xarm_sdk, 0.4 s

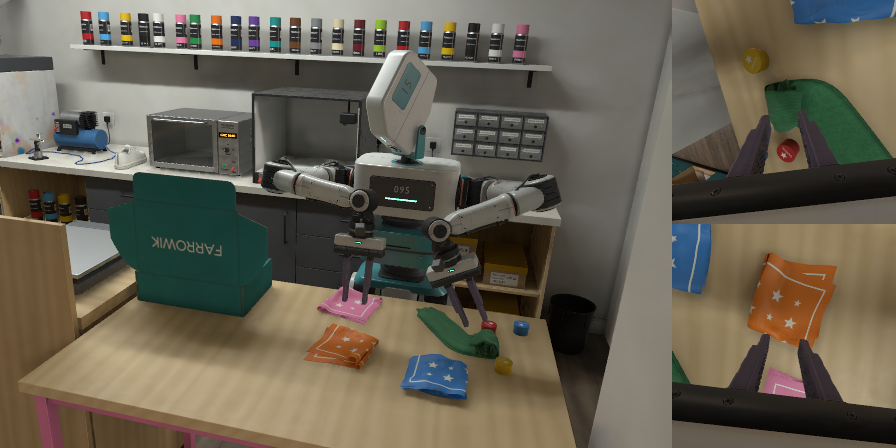R 499 -52 112, 21 0 -98, 1 -100 0, 41. L 455 257 85, 0 47 -88, -1 -88 -47, 39. Base. Camera 1768 224 747, -92 -24 -32, -27 96 4
right.set_servo_cartesian([499.3, -52.4, 111.9, -179.9, -12.3, 0.5])
right.set_gripper_position(273)
left.set_servo_cartesian([455.0, 257.5, 84.9, -152.1, 0.1, -0.4])
left.set_gripper_position(259)
base.move(0.0, 0.0, 0.0)

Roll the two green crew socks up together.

right.set_servo_cartesian([499.5, -52.1, 111.7, -179.9, -12.3, 0.5])
left.set_servo_cartesian([453.1, 278.6, 89.9, -168.4, -0.2, 0.0])
left.set_gripper_position(305)
base.move(0.1, 0.0, 0.0)
